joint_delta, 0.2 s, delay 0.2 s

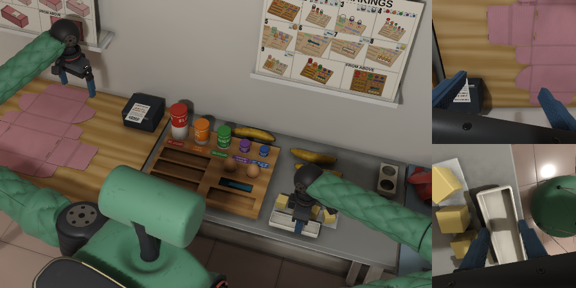R joints 116 56 -113 138 99 -78 -25, 516 -193 42, 0 1 -100, -97 -23 0, 45. L joints 82 95 -53 118 105 -115 27, 480 616 244, 0 0 -100, 0 100 0, 110. Torso joints 461. Camera -393 -442 1359, 58 35 -73, 52 -85 1

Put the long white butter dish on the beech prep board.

R517423538487554515556490
